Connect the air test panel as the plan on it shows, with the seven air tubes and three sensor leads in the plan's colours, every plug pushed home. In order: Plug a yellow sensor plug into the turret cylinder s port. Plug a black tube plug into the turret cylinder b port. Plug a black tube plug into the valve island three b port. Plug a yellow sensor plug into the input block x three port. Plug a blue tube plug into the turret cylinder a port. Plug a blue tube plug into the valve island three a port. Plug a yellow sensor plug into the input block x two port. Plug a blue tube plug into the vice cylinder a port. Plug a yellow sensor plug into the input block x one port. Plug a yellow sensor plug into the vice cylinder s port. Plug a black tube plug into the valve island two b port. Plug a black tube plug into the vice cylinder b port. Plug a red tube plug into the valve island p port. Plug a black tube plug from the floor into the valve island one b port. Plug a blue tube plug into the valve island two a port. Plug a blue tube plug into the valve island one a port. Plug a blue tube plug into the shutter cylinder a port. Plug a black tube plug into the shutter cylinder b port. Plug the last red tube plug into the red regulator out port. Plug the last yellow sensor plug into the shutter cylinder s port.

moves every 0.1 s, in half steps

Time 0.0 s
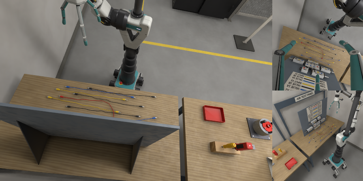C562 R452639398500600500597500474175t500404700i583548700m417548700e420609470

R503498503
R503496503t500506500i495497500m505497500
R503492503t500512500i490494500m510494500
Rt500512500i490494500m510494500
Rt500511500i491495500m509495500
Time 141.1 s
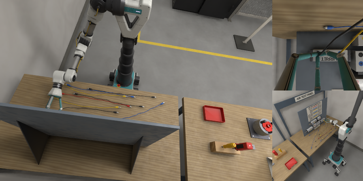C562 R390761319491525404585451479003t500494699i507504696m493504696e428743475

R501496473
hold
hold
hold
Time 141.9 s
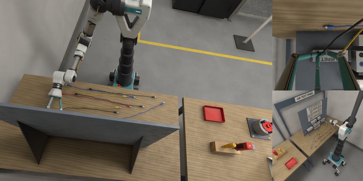C562 R390761318491525404585451479003t500494699i508504696m493504696e427743474

R504496505
hold
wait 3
R504496505
hold
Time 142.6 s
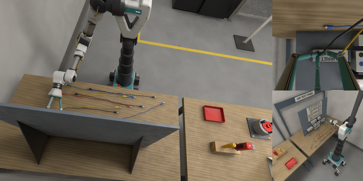C562 R390761318491524403585451479002t500494699i508504697m493504696e428743475

hold
hold
hold
hold
Rt500491501i505503503m493504505
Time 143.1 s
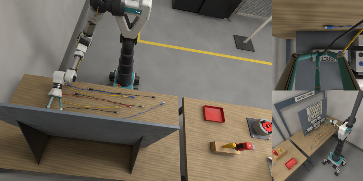C562 R390761318491525404585451479001t500494699i508504697m494503696e428743475

R504494505t500484500i511506503m487507505
R503480512t500483500i512507503m485509505
R502464516502500501500t500494500i506504501m491505502
R505448524510500499500t500502501i501500500m500500499e489496513
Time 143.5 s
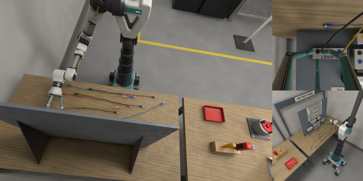C562 R390759320491525404585451479031t500478699i518511700m481511701e427743477

R504440530522500498500i498499500e479490506
R506438529532500497500t500502500
R508444529541498497500m501499500
R518452528541492497500
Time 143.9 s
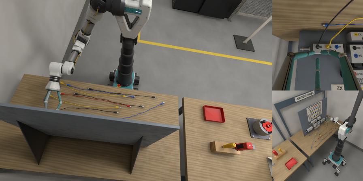C562 R391750325492543410584455470025t500481700i517510700m483510700e423741477

R533460528539482499500
R553476525529472500500
R566490521521462502500e426452504
R575500516513458501500
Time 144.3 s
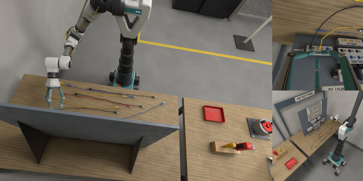C562 R401747330505558419589460477025t500481700i516510700m483509700e409733476

R579504513507454502500
R580506512504454501500
R580508511502454501500
R580508511502454501500e460464491
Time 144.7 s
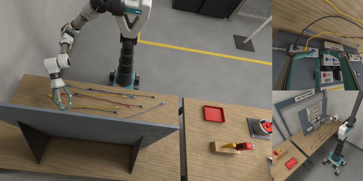C562 R414749332523560424592461498025t500481700i516510700m483509700e401726477

R580508511503454503500e466466483
R580508511503456503500e470470475
R582508510503456503500e474472468
R581506508503456503500e481478462
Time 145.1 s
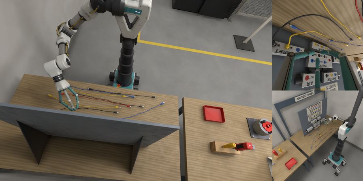C562 R430751334543562435590463524025t500481700i516510700m483509700e396722473

R581506508503454503500e487482456
R581508508503454503500
R581508508503454503500
R583508508503454503500
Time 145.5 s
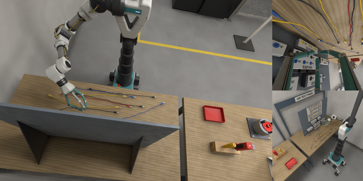C562 R445753336558564449581464547025t500481700i516510700m483509700e395719465

R583508508501456504500
R585508507501456504500
R583508508501456504500
R585508507501454504500
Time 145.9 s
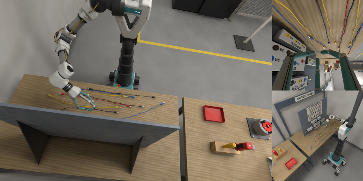C562 R460755338567566467566466566025t500481700i516510700m483509700e397719454

R588514508501454504500
R596524508501456504500
R602538508499458504500
R605554510499464502500
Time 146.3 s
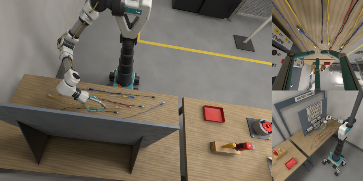C562 R476760340572567485548467581025t500481700i516510700m483509700e404720442

R599566511499470502500
R584570511501480502500
R567564508499488502500
R546550508
